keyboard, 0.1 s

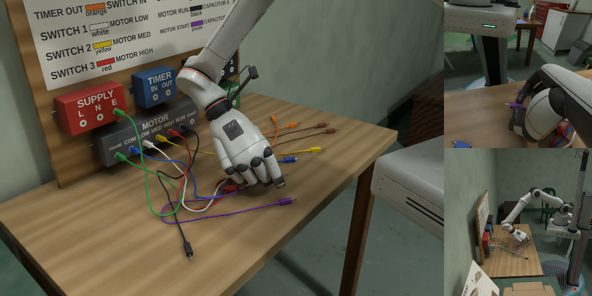R 107 476 711, 47 88 11, 23 0 -97, 0, tips 25 52 154, 26 79 157, 9 65 87, -14 62 78, -32 60 71. Base. Camera 497, -2 48 88, 100 4 0

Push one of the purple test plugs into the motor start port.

> r7 w1 e3 l1 middle 0 0 1
